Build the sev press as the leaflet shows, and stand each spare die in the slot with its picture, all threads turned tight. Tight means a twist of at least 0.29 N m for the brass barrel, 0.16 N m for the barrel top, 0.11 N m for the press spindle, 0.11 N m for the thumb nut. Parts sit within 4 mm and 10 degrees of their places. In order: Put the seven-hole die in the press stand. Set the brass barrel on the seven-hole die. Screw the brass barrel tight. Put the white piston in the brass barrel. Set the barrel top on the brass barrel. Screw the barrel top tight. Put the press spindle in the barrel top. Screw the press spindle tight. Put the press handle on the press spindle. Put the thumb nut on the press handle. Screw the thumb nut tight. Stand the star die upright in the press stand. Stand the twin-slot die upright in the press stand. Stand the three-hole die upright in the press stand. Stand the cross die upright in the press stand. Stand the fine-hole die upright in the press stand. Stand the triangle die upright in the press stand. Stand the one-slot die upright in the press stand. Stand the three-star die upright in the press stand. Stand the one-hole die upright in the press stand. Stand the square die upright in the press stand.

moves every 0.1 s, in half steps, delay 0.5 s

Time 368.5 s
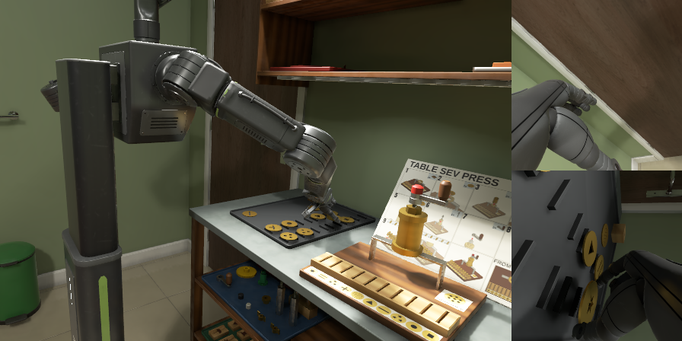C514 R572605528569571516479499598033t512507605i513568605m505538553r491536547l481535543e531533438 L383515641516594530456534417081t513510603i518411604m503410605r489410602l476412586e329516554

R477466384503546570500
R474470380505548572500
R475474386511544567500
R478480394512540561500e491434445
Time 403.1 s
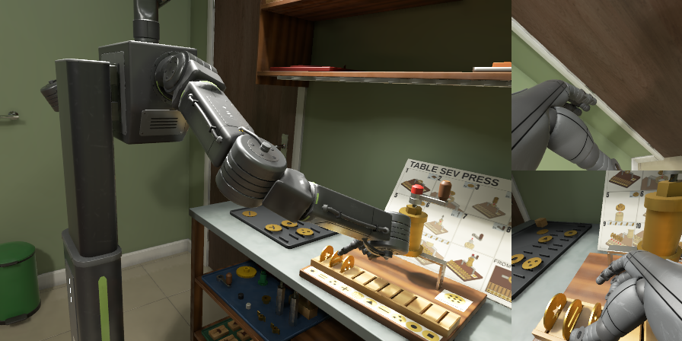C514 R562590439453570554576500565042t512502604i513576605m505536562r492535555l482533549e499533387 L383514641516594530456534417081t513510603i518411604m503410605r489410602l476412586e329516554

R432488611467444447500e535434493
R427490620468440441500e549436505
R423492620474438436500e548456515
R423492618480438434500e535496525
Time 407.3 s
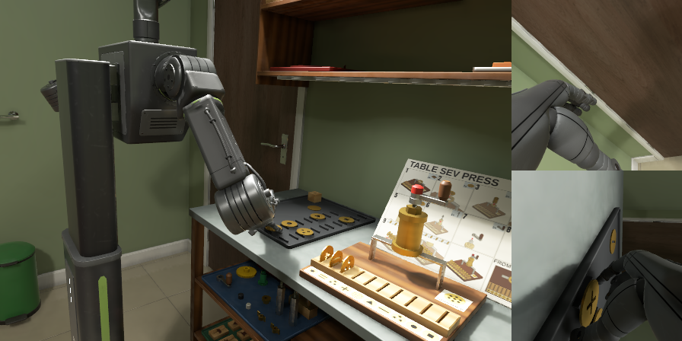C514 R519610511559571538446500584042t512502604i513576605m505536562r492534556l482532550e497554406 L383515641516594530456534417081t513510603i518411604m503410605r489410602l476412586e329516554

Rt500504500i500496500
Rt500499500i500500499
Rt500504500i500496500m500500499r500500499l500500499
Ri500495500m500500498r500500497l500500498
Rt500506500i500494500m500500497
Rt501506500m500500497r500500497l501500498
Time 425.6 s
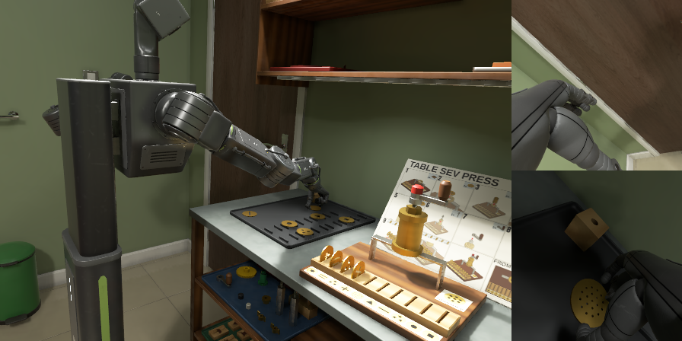C514 R564613570498600498574503568037t513505595i512573595m505536563r492534555l482533550e515555489 L383536641516594530457534417081t513510603i518411604m503410605r489410602l476412586e329537554

hold
Ri500495498
Rt500503499i500498500
R498500496t500502500i500498500m500500499
Rt500504500i501496500m500500498r500500498l501500499
Rm500500497l501500498
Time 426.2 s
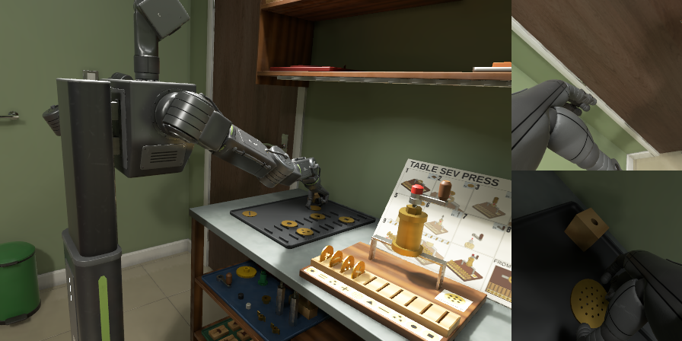C514 R564613570498600498574503568035t513507594i513572594m505536563r492534555l482533550e515555489 L383536641516594530457534417081t513510603i518411604m503410605r489410602l476412586e329537554

Rt500504499i501495499m500500497r500500497
Rm500500497l500500498
Rt500505499m500500497r500500498l500500498
Rt500506499i500494499r500500498
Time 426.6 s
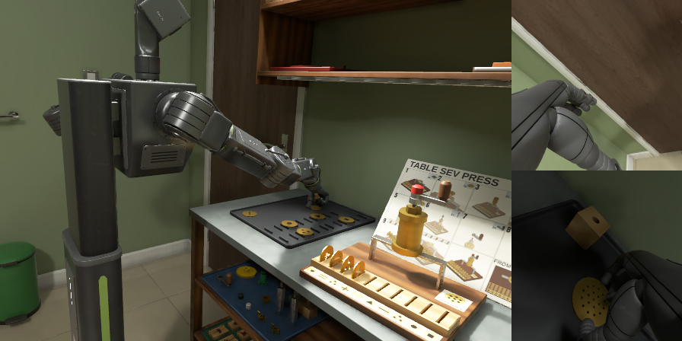C514 R564614570498600497574503568030t513510591i513569591m505537562r492534555l482533550e515555489 L383536641516594530456534417081t513510603i518411604m503410605r489410602l476412586e329537554

Rt500508498i501492499m500500497r500500498l500501498
hold
R500498496i501491499m500500498r500500498l500501498
R500496496
R500492496m500501498r500501498l500501498
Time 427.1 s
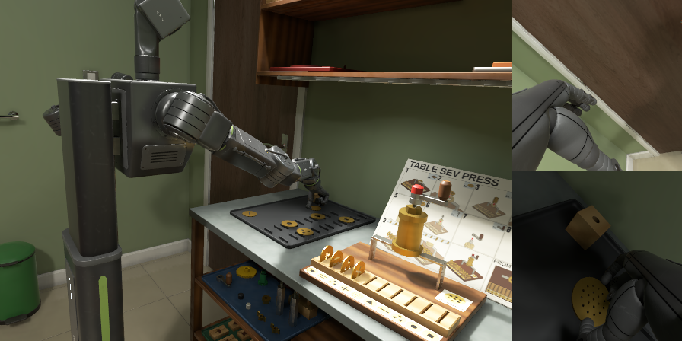C514 R564614570498600497574503568030t513510591i513569591m506537557r492534552l482533547e515555489 L383536641516594530456534417081t513510603i518411604m503410605r489410602l476412586e329537554

R500486498
R500476498
R498468498
R498468496r500501499
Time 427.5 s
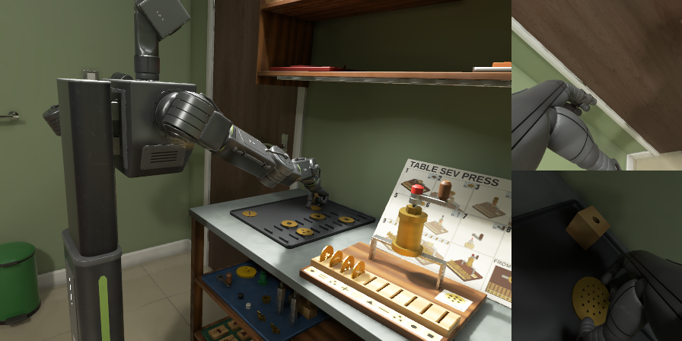C514 R564613570498600497574503568029t513511592i513569591m506537555r492534550l482534544e515555489 L383536641516594530456534417081t513510603i518411604m503410605r489410602l476412586e329537554

R500474496
hold
R500492498
hold
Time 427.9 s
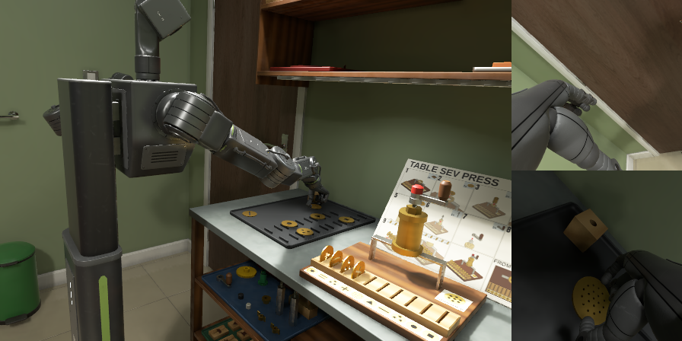C514 R564611570497600497574504568030t513511591i513570592m506538553r492534548l482535543e515555488 L383536641516594530456534417081t513510603i518411604m503410605r489410602l476412586e329537554

hold
hold
hold
hold
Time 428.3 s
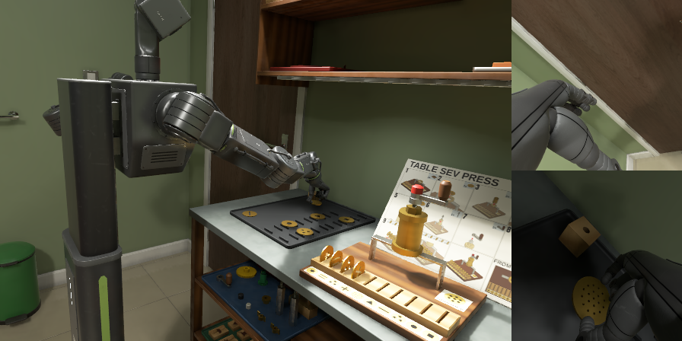C514 R564608570497600497574504567030t513511591i513570592m506538553r492535547l482535543e517554487 L383536641516594530456534417081t513510603i518411604m503410605r489410602l476412586e329537554

R500498496
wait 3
R500488496t499507498r499501500
R500480496
R500470496
R500466496
R498464496e511486493
R498470496
R498478498
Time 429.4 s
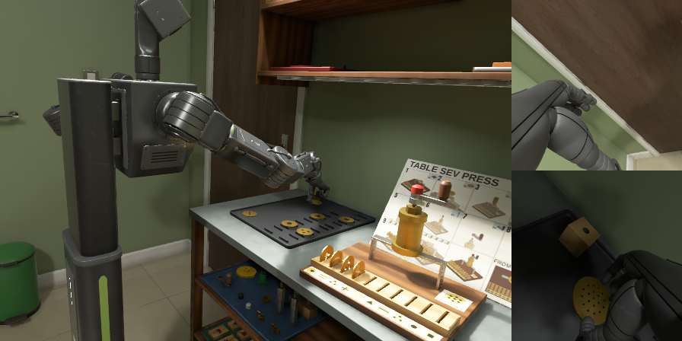C514 R564607570497600497574504568030t513511591i513570592m506538553r492536547l482535543e517554487 L383536641516594530456534417081t513510603i518411604m503410605r489410602l476412586e329537554

hold
hold
hold
R500498496
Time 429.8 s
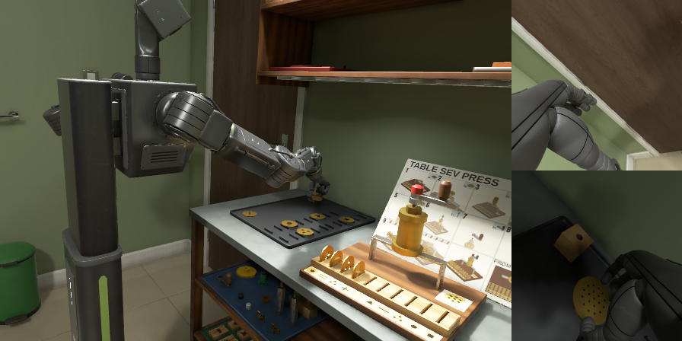C514 R564602570498600497574504567030t513511591i513570592m506538553r491536547l482535543e519553485 L383536641516594530456534417081t513510603i518411604m503410605r489410602l476412586e329537554

hold
B500497500
B500487500
B500472500
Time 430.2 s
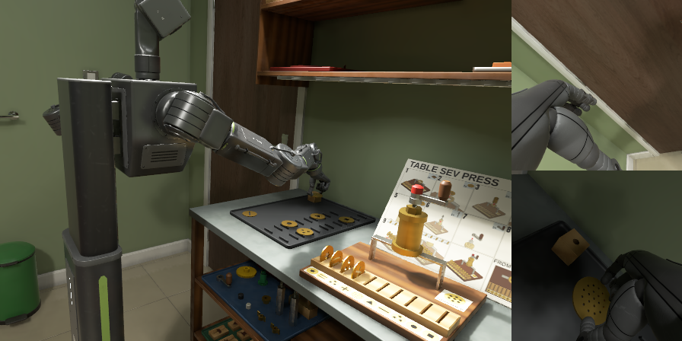C514 R564600570497600497574504568030t513511591i513570592m506538553r491536547l482535543e519552485 L383536641516594530456534417081t513510603i518411604m503410605r489410602l476412586e329537554

Rt499506498i502490497 B500458500
B500448500
L505492489 B500441500
B500438500
R496498502 B500439499
B500445499
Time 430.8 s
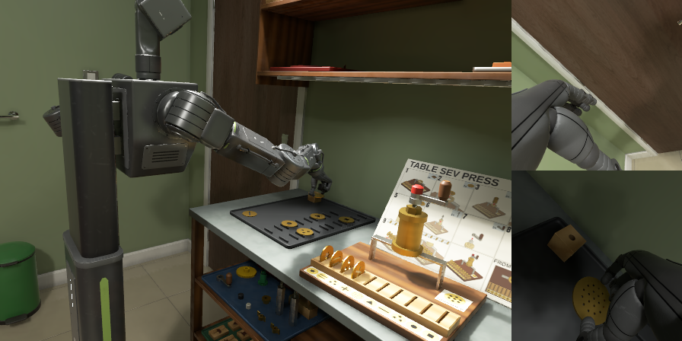C514 R566600567498600497574504568030t513511591i513570592m506538553r491536547l482535543e523552480 L385537638516594529457534416081t513510603i518411604m503410605r489410602l476412586e332537549

B500454500
B500466500
B500479500
hold
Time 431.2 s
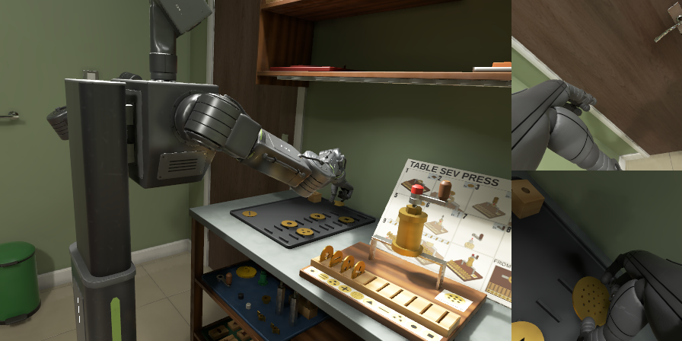C514 R582600546497600497574504568030t512511591i513570592m506538553r491536547l482535543e538552461 L401535617516594530456534417081t513510603i518411604m503410605r489410602l476412586e347537530

hold
hold
hold
hold
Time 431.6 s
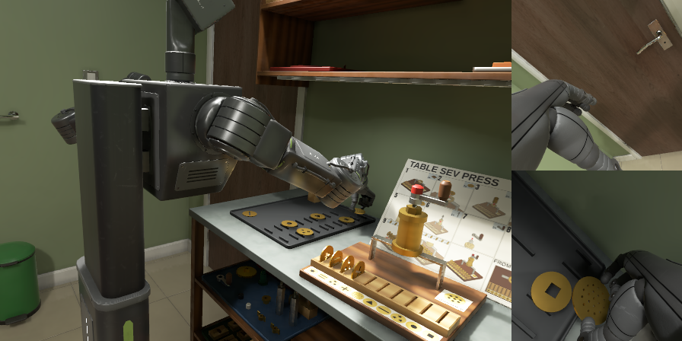C514 R595600530497600498574504567030t512511591i513570592m506538553r491536547l482535543e550552446 L414535601516594530456534417081t513510603i518411604m503410605r489410602l476412586e359537515

hold
hold
hold
hold
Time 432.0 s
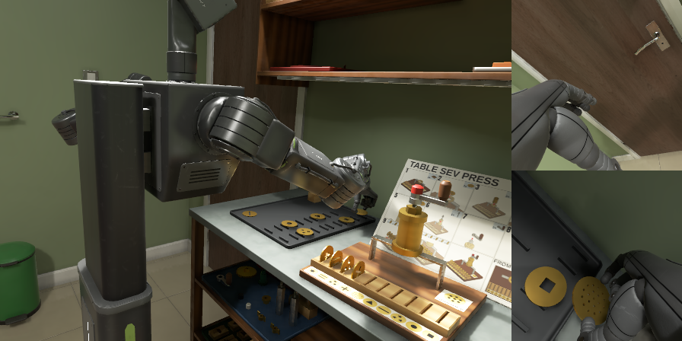C514 R595600529498600497574504567030t512511591i513570592m506538553r491536547l482535543e551552444 L414536601516594530456534417081t513510603i518411604m503410605r489410602l476412586e360537513

hold
hold
R490498497500494500500
R476498498500484500500
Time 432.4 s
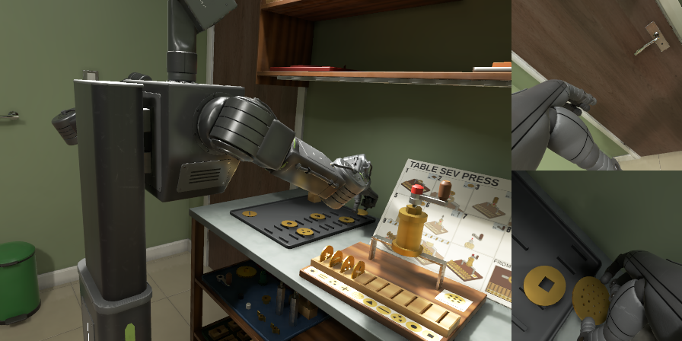C514 R595600529497600497574504567030t512511591i513570592m506538553r491536547l482535543e551552444 L415535600516594530456534417081t513510603i518411604m503410605r489410602l476412586e360537513

R454498500500470500500
R434500502502456498500
R414504502502440498500
R400508504502430498500
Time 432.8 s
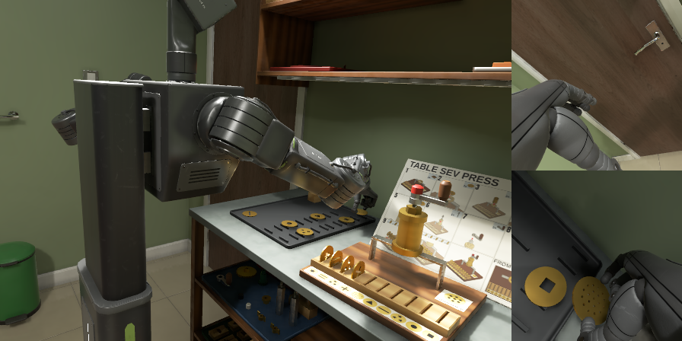C514 R595600529497600497574504567030t512511591i513570592m506538553r491536547l482535543e551552444 L414536601516594530456534417081t513510603i518411604m503410605r489410602l476412586e360537513

R390512505502424500500
R388514505502422500500
R386518505502420500500
R388520505502422500500
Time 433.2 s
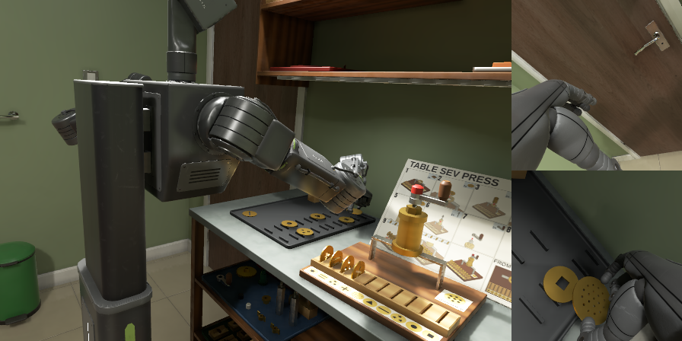C514 R589600529498600497564504577030t512511591i513570592m506538553r491536547l482535543e551554441 L414536601516594530456534417081t513510603i518411604m503410605r489410602l476412586e360537513

R398522504502426500500
R410520503502436502500
R432518501502450502500
R452514501500466502500
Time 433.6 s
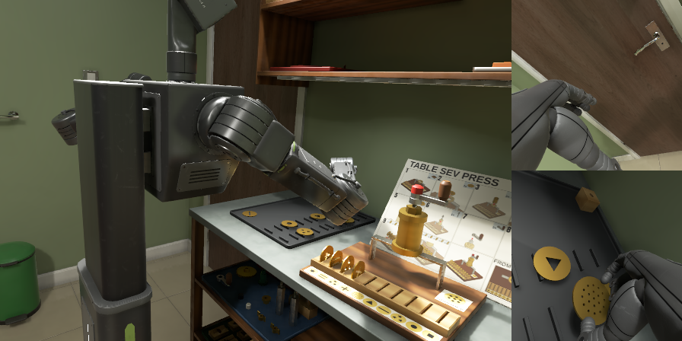C514 R572602531501600497527502596030t512511591i513570592m506538553r491536547l482535543e551559436 L414536600516594530456534417081t513510603i518411604m503410605r489410602l476412586e360537513

R474508499500480500500
hold
hold
hold
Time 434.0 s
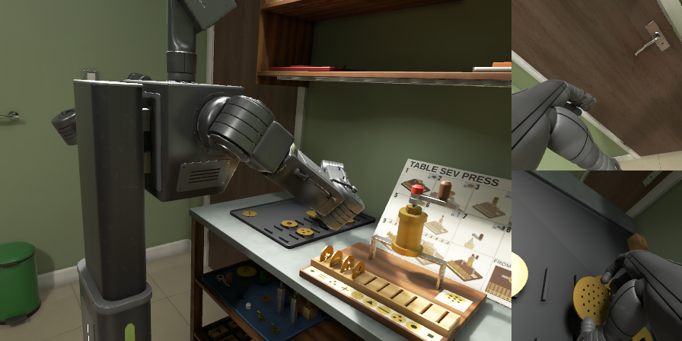C514 R555605532503600499485501599030t512511591i513570592m506538553r491536547l482535543e549562436 L414536601516594530456534417081t513510603i518411604m503410605r489410602l476412586e360537513

hold
R498502498
R498508498
R498516498
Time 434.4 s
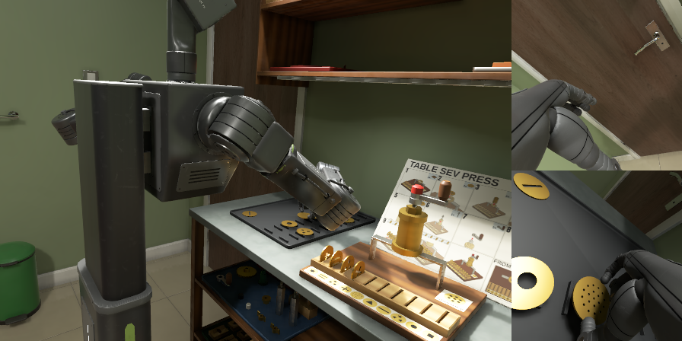C514 R549607532503600500470501595030t512511591i513570592m506538553r491536547l482535543e548563437 L414536601516594530456534417081t513510603i518411604m503410605r489410602l476412586e360537513

R498518498
R498516498
R500510498t500506499
R500506498
hold
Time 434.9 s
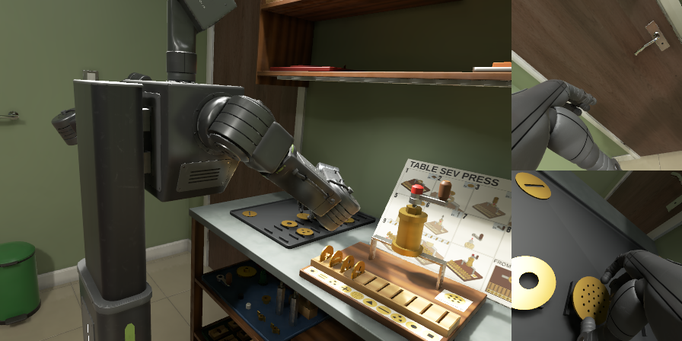C514 R549608532502600500470501595030t512511591i513570592m506538553r491536547l482535543e548563437 L414536601516594530456534417081t513510603i518411604m503410605r489410602l476412586e360537513

hold
hold
Rt501506499i501493499
Rt500502500i500498500
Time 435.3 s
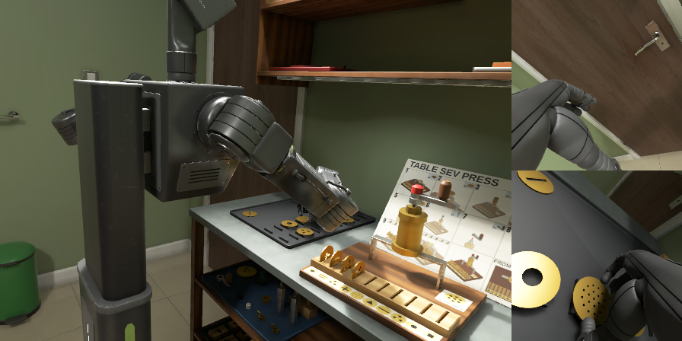C514 R549611532502600500470501595030t512511592i513569591m506538553r491536547l482535543e547564437 L414536601516594530456534417081t513510603i518411604m503410605r489410602l476412586e360537513

Rt500499500i500501500
Ri500502501
R500490498t500498500i500503502
R500480498t500493505i500506507m500499503r500498502l500500502
R500466498t500492508i499507509m500499506r500498503l500499503
